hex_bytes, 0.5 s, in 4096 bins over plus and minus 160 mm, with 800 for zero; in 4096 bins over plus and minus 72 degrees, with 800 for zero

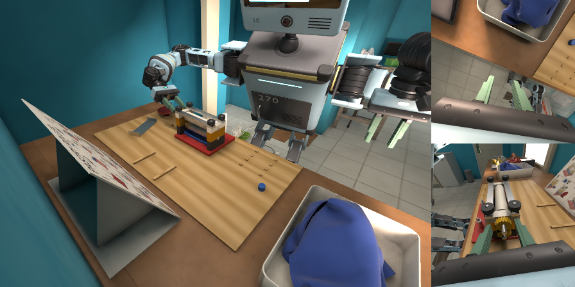R -147 351 785, 64 43 -64, -64 -15 -75, 48. L 428 274 442, 0 100 0, -86 0 50, 39. Base. Camera 470, 1 55 83, 100 -2 0

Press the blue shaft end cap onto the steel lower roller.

B7389D6808767A57D390E800800800800800800A56800800800
